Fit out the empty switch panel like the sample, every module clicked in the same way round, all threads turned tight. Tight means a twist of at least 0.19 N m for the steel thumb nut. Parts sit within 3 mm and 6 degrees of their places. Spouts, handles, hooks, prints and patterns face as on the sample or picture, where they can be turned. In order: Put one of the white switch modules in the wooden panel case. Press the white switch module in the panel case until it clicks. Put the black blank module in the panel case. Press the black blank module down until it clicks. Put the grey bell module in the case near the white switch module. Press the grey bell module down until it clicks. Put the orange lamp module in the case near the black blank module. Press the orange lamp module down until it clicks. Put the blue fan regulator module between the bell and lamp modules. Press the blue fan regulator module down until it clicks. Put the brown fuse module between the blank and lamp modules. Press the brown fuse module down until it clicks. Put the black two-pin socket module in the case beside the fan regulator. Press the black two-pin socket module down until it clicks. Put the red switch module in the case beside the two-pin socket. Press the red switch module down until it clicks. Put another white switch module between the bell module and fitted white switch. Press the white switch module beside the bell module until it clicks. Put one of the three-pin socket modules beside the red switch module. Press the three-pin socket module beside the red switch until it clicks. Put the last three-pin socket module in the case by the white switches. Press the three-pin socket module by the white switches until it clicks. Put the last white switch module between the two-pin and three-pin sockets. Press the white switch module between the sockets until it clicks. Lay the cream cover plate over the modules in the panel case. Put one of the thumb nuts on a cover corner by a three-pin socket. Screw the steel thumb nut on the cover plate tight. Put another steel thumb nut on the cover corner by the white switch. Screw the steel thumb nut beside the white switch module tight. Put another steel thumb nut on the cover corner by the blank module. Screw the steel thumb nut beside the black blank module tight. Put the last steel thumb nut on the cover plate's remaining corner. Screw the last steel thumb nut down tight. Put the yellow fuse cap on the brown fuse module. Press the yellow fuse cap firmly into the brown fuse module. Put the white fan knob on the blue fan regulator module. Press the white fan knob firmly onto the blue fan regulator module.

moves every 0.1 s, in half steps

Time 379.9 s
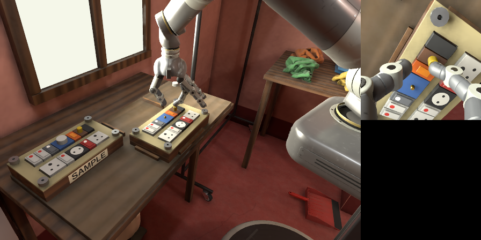C534 R499611445503600500600497495023t500476676i530624658m500521677r470623658e532495366

R506526501500500500500e494510502
R502532499e493514503
R499532498m500506504
R497532500m500507506
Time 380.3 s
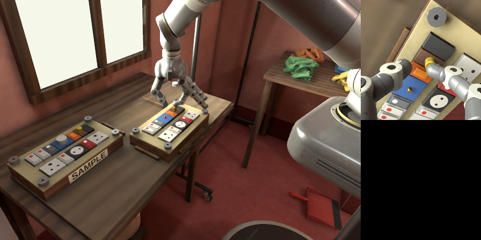C534 R500612445504600500600496495019t500475676i530624657m500518673r470625657e532496366

R497532500m500508508
Rm500510509
Rm500511510
Rm500513510
R494532499t500494500m500521510
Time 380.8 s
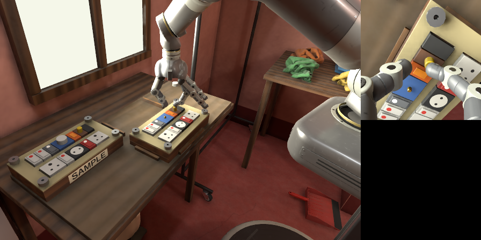C534 R500612445504600500600496494018t500475676i530624657m500517674r470624657e532496366

R496524501t500493500m500525509
R497512500m500527509
R502496499m500528508
R504482502501498502500m500528507
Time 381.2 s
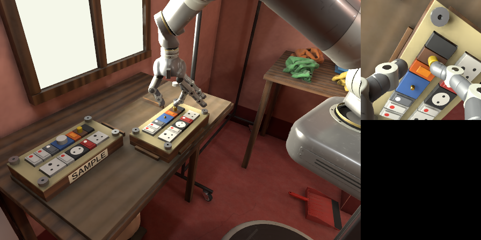C534 R499611445504600500600496495035t500469676i530624657m500528680r470624657e532495366

R506474513500488503500m500520503
R503470529498474501500m500492497
R503484549497458500500m500484495
R503496567494442499500m500485495
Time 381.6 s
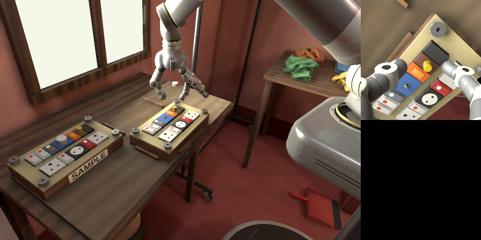C534 R500606449504600500600496509049t500469676i530624657m500541682r470624657e535491372

R505500583493426498500
R505500596495414497500m500497499
R505500601495408497500
R506500606496404495500
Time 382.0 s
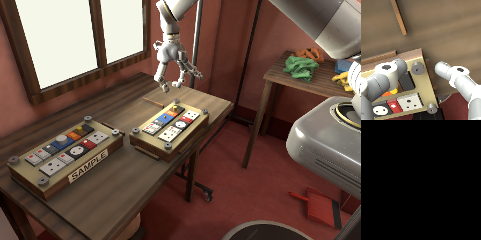C534 R501606471508600498571495570038t500469676i530624657m500530678r470624657e537494393

R505500609497402497500
R507500607499402496500
R507500607501402494500e517540576
R506502606501402494500
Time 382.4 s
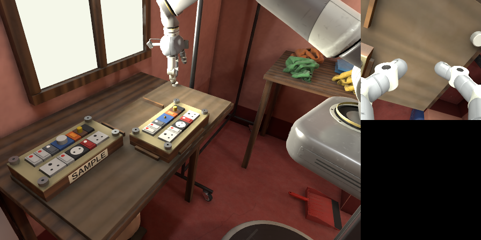C534 R502606492511599503513496599038t500469676i530624657m500530678r470624657e541502413

R506510600501406494500
R507520595505412496500
R505532583506422498500
R503538567506434498500
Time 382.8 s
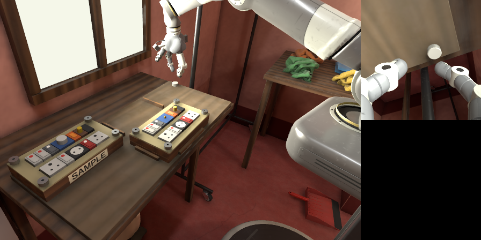C534 R504610516510599513441496580038t500469676i530624657m500530678r470624657e547511427

R502536550503454497500
R499528531503470500500
R500516513503486500500
hold
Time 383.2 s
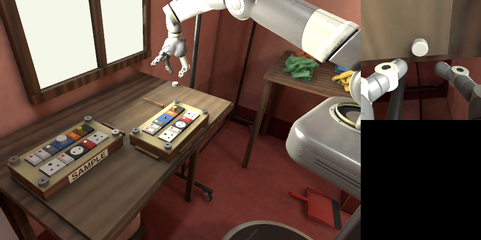C534 R504616524507598516422495563038t500469676i530624657m500530678r470624657e549517433

hold
hold
hold
R500508500
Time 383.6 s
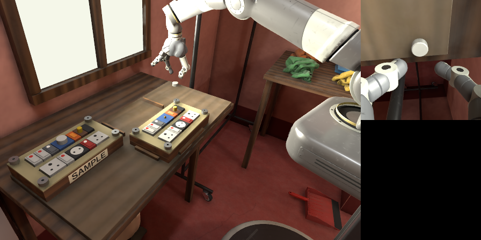C534 R504616524507598517423495563038t500469676i530624657m500530678r470624657e549517433

R499516498
R499526498500498500500
R499532498
R500536500
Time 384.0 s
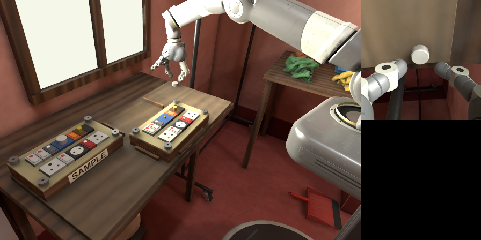C534 R504622524507598517422495562038t500469676i530624657m500530678r470624657e548520433

R500534500
R500526500
R500518500
hold
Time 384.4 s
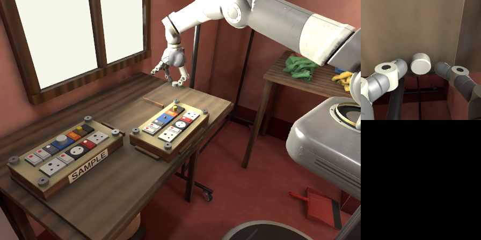C534 R504627524507598517422495562038t500469676i530624657m500530678r470624657e548523434

hold
R500500500
hold
Rt500503500m500496500
Rt500504500m500495500
Rt500504500m500495500
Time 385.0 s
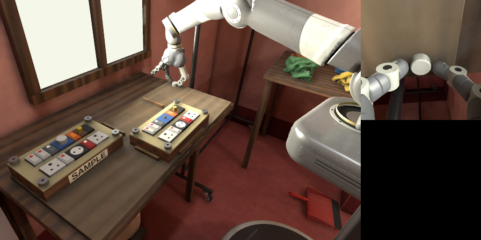C534 R504627524507598517422495562032t500471676i530624657m500526678r470624657e548523434

Rt500504500m500495500
Rt500504500m500496500
Rt500501500m500498499
Rt500505499i500498501m500492497r500498501
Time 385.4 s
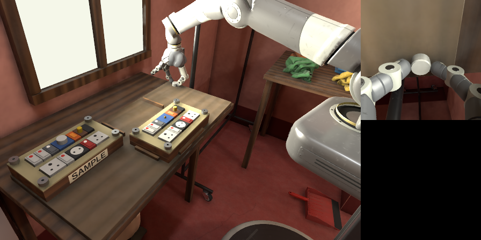C534 R504627524507598517422495562027t500473676i530624657m500524678r470624657e548523434

Rt500509497i500494505m500485495r500494505
Rt500511496i500492506m500483494r500493506
R500498500t500511496i500492506r500492506
R502494499i500492506m500484495r500492506
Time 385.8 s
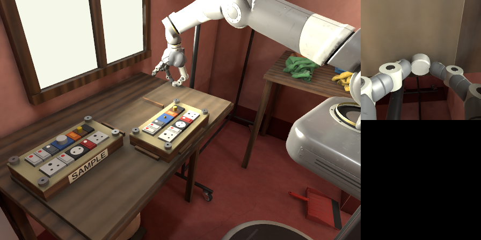C534 R504627524507598517422495562024t500474675i530617663m500522677r470618663e548523434

R501478492i500492505r500492506
R498458478i500492505r500492505
R495434455500498500500i500492505r500492505
R493420431500496500500i500492505r500492505
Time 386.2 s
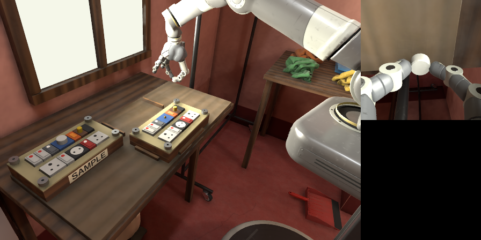C534 R503616517506598517421494561024t500475675i530606670m500522678r470606670e548513429

R490422408500494500500i500492505r500492505
R490438392499492498500i500492504r500493504
R489464378499492498500i500493504m500484494r500496502e497418413
R488486371499492498500e497432413
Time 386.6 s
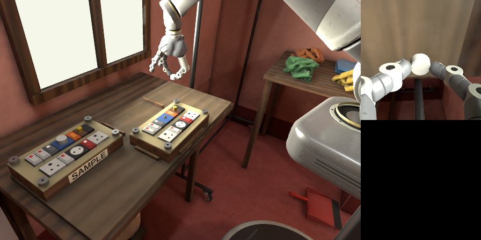C534 R501605496505598518418494557024t500475675i530598675m500522678r470599675e548491412

R488498364499492498500i500496502r500498501e499444419
R489500365499492498500e503450421
R487500366499492498500
R487500366499492498500
